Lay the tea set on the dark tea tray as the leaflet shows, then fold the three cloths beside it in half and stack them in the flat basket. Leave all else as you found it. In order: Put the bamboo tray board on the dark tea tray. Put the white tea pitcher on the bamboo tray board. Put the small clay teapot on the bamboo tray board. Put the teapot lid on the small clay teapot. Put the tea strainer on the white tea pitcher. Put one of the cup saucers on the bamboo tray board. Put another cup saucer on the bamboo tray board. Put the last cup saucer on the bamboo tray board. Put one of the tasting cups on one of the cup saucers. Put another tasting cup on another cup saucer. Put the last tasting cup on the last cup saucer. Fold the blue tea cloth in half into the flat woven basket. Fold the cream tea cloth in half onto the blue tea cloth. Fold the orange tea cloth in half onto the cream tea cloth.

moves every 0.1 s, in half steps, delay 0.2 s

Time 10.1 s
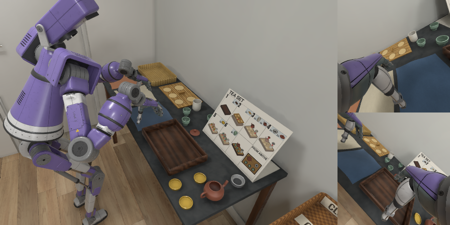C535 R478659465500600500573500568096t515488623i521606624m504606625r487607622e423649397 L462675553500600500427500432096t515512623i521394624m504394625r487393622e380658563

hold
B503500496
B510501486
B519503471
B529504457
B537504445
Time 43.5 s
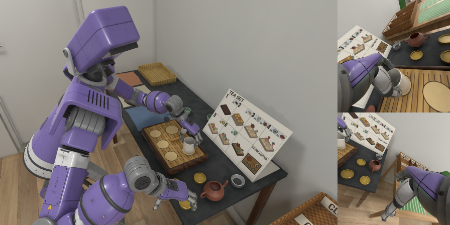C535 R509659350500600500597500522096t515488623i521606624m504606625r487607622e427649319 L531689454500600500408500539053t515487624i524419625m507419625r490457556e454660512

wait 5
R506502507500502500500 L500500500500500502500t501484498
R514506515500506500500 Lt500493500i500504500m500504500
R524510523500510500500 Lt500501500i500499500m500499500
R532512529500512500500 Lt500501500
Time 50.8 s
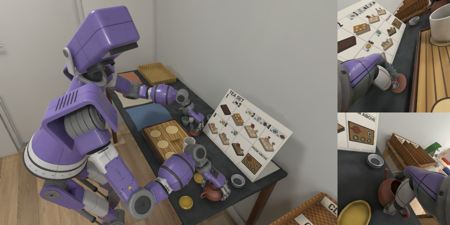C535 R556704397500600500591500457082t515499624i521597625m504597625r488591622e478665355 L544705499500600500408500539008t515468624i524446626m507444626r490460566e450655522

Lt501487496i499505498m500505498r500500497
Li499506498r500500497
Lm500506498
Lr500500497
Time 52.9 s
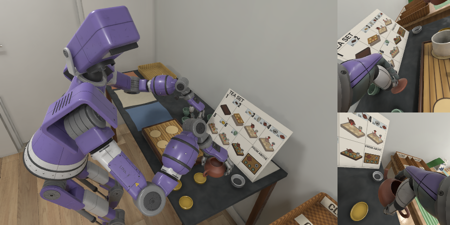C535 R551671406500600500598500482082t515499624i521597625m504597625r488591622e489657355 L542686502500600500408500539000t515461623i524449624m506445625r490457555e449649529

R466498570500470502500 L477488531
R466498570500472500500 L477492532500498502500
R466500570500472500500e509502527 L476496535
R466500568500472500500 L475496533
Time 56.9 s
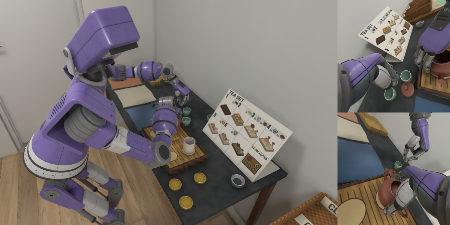C535 R509691495500600500544500590082t515499624i521596625m504597625r488591622e491657400 L523679529500600500406500535000t515459623i524451625m507450625r490458560e428639543

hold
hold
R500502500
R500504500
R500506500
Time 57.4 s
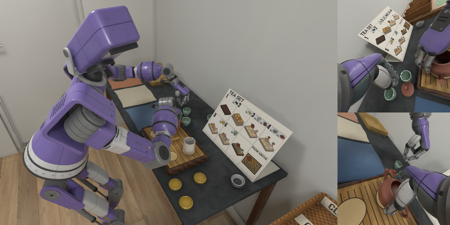C535 R509691495500600500544500590082t515499624i521596625m504597625r488591622e491657400 L523679529500600500406500535000t515459623i524451625m507450625r490458560e428639543

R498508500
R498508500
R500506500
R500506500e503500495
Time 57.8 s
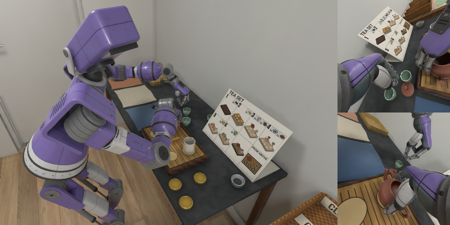C535 R508693495500600500544500590082t515499624i521596625m504597625r488591622e491658400 L523679529500600500406500535000t515459623i524451625m507450625r490458560e428639543

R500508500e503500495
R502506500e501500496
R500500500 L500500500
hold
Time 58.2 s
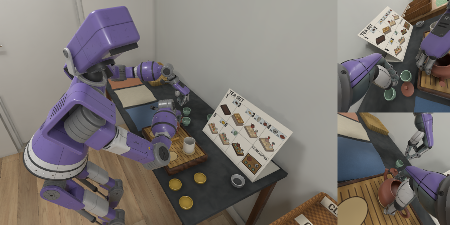C535 R508694495500600500544500590082t515499624i521596625m504596625r488591622e491658399 L523679529500600500406500535000t515459623i524451625m507450625r490458560e428639543

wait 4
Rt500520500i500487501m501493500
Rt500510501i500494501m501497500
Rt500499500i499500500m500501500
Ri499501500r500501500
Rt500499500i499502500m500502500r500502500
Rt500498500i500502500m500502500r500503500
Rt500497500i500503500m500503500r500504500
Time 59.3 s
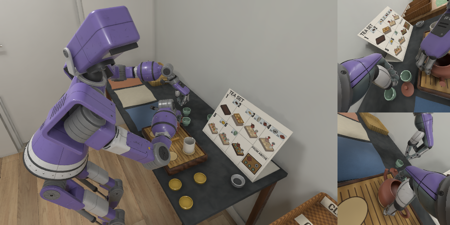C535 R508694495500600500544500590087t514497624i520599625m504598625r488592622e491658399 L523680529500600500406500535000t515459623i524451625m507450625r490458560e428639543

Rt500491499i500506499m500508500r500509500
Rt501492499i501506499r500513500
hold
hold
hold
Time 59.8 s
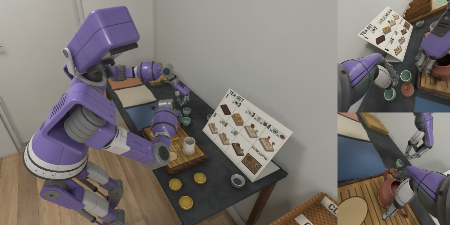C535 R508694495500600500544500590096t515488623i521605624m504606625r487604622e491658399 L523680529500600500406500535000t515459623i524451625m507450625r490458560e428639543

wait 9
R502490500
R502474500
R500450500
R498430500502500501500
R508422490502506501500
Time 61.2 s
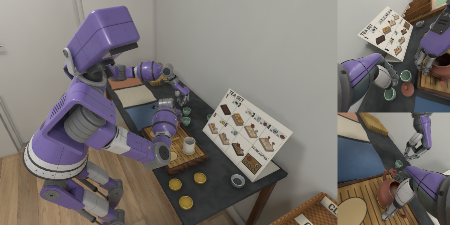C535 R509692495500600500544500590096t515487623i521606624m504606625r487607622e492657400 L523680529500600500406500535000t515459623i524451625m507450625r490458560e428639543

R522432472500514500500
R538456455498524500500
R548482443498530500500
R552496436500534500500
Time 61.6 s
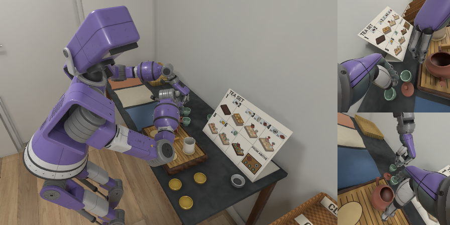C535 R512675491500600501550499586096t515487623i521606624m504606625r487607622e496653398 L523680529500600500406500535000t515459623i524451625m507450625r490458560e428639543

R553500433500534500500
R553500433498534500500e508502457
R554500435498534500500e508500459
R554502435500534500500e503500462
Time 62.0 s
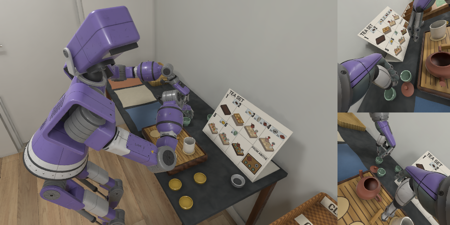C535 R523674477500600501570499571096t515487623i521606624m504606625r487607622e497654389 L523680529500600500406500535000t515459623i524451625m507450625r490458560e428639543

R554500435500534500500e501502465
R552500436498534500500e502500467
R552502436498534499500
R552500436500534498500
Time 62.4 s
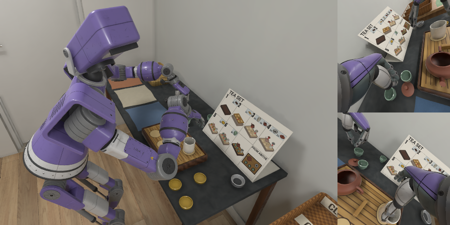C535 R533674465500600501584500554096t515487623i521606624m504606625r487607622e497654382 L523679529500600500406500535000t515459623i524451625m507450625r490458560e428639543

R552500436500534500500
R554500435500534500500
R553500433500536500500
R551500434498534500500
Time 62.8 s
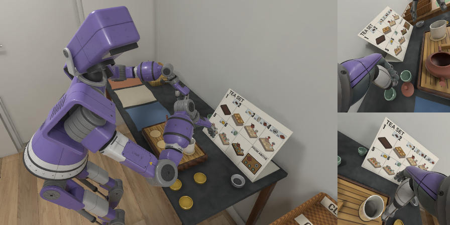C535 R544674450500600501595500530096t515487623i521606624m504606625r487607622e497654376 L523679529500600500406500535000t515459623i524451625m507450625r490458560e428639543

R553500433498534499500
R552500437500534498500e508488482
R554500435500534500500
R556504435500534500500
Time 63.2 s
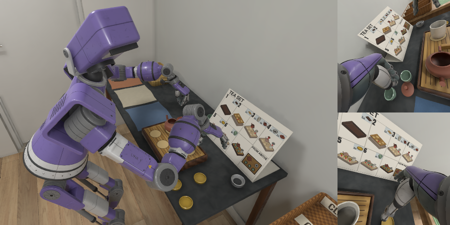C535 R555674436500600501600500505096t515487623i521606624m504606625r487607622e498653372 L523680529500600500406500535000t515459623i524451625m507450625r490458560e428639543

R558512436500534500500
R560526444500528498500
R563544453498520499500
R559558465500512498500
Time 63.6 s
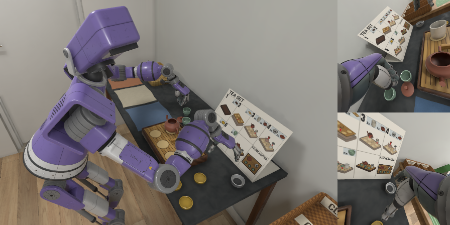C535 R567675422500600501598500479096t515487623i521606624m504606625r487607622e499651369 L523680529500600500406500535000t515459623i524451625m507450625r490458560e428639543

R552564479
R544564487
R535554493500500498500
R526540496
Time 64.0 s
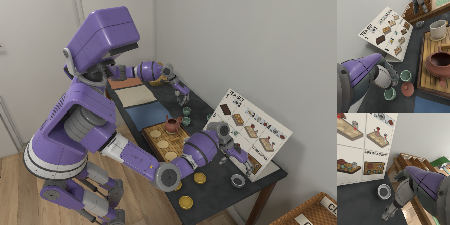C535 R580687413500600501595500469096t515487623i521606624m504606625r487607622e500650371 L523680529500600500406500535000t515459623i524451625m507450625r490458560e428639543

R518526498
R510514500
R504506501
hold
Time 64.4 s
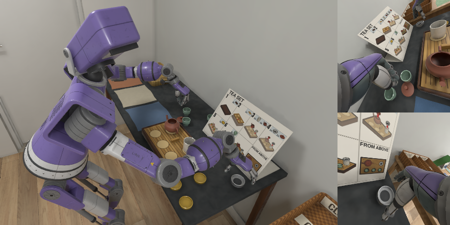C535 R586696412500600501595500469096t515487623i521606624m504606625r487607622e501650374 L523680529500600500406500535000t515459623i524451625m507450625r490458560e428639543

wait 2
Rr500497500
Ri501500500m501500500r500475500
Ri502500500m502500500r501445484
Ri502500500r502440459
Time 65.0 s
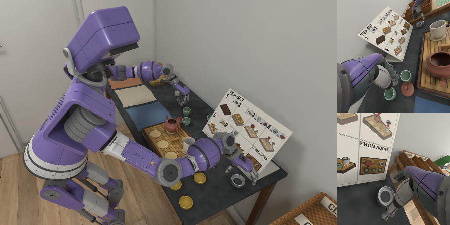C535 R587697412501600501595499469096t515487623i521606624m504606625r488605622e501650375 L523680529500600500406500535000t515459623i524451625m507450625r490458560e428639543

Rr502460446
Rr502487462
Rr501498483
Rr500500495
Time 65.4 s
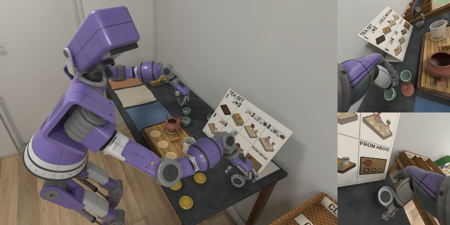C535 R587697412501600501595499469096t515487623i523606624m506606625r489540576e501650375 L523680529500600500406500535000t515459623i524451625m507450625r490458560e428639543

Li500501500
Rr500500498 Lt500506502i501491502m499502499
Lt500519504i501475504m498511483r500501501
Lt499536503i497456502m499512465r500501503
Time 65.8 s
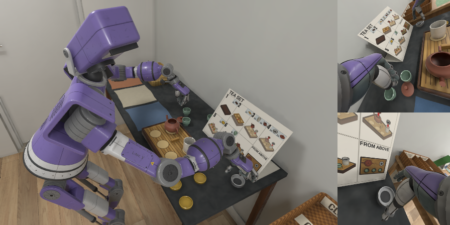C535 R587697412501600501595499469096t515487623i523606624m506606625r490540567e501650375 L523680529500600500406500535000t515459623i524450625m507450625r490458560e428639543

Lt500542500i494458499m500504456r500501505
Lt501533497i492471496m501496467r500500505
Lt501520496i495484495m501494484r500500503
Lt500510497i496492497
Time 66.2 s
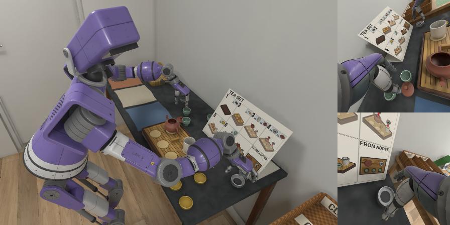C535 R587697412501600501595499469096t515487623i523606624m506606625r490540566e501650375 L523680529500600500406500535039t514491627i522410628m505463591r490460563e428639543

Li498495498
hold
hold
R500502500t500502500i500495501m500498500 L500502500500496500500t500494501i499502500
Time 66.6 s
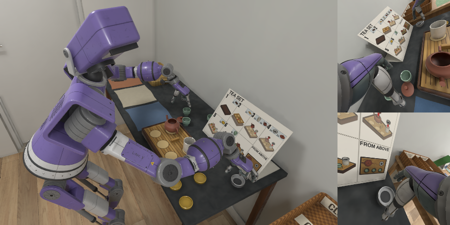C535 R587697412501600501595499469096t515487623i523606624m506606625r490540566e501650375 L523680529500600500406500535070t515512623i516397625m506457575r490460566e428639543

R500504500t500507501i500491501m500492500 L500504500500490500500t500487502i499508501
R500508500t500512501m500488500 L502508501500482500500t500483501i500512500
R500510500t500507501i500494500m500495500 L502510501500476500500t500486500i500507499
R500512500i500497500m500495500 L502512500500474500500t500489500
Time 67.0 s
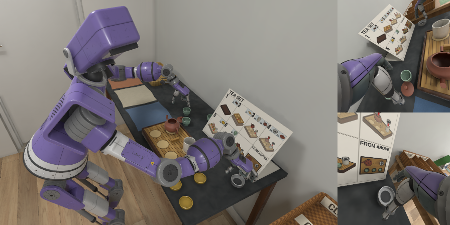C535 R587698412501600501595500469091t515493624i523598625m506599625r490540566e501650375 L524680529500600500404500528054t515501625i515407627m506457575r490460566e428640543

R500512500 L502512501500474500500t500488500i500505499
R500512500498500500500t500500499 L502512501500472500500t500485500i500511500
R500512500i500498500 L502514501500470500500i500513500
R500512500t500508501i500495501m500496500r500500499 L502514500500472500500t500491500i500512500
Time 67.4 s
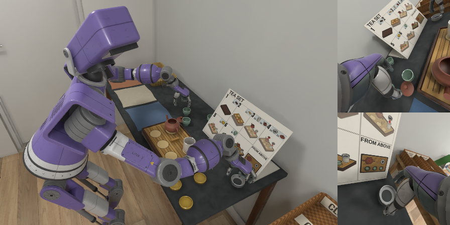C535 R587700412501600501595500469083t515497624i523595625m506595625r490540566e500651375 L524683530500600500401500511038t515488624i515412625m506457575r490460566e427641542

R500512500t500502500i501500500m501500500r500500501 L502512501500472500500t500494500i500512500
R500512502r500500501 L502512501500472500500t500499500i500504500m500500499
R500512502 L502514501500472500500t500502500i500501500
R500512500500500502500i500501500 L502522500500472500500t500501500i500501500
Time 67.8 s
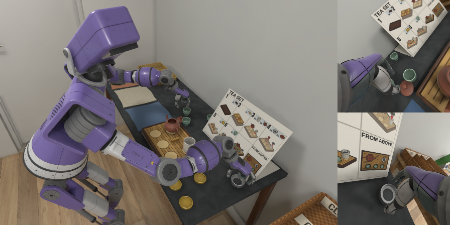C535 R587703412500600500595500469078t515500625i524593625m506594625r490540566e500651377 L524686530500600500401500486019t515476624i515429625m506457574r490460566e427645539

R500512500r500500499 L502528500502474500500t501493499i501509499m500500499r500500499
R500510500 L502534500502480500500t500498500i500502500m500500501r500500501
R500510500e501498498 L500536500500484500500t500497499i500503499m500500501r500500501
R500508500e501496498 L498530500500490500500t500491498i500509498m500500498r500500498
